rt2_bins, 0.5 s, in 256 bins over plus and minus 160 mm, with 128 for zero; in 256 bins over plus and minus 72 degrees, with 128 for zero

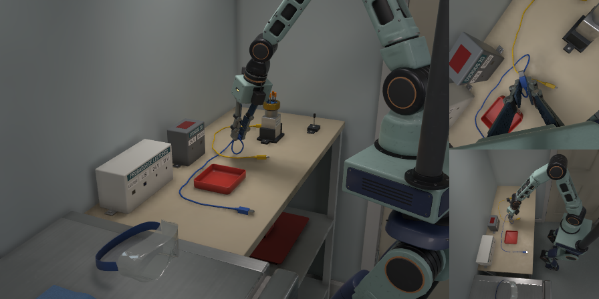R 523 54 90, 31 3 -95, -27 -96 -11, 14. Base. Camera -446 1107 652, 64 -66 -40, -72 -69 -2

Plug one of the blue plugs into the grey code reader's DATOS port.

0 153 157 114 125 156 179 255 128 128 128
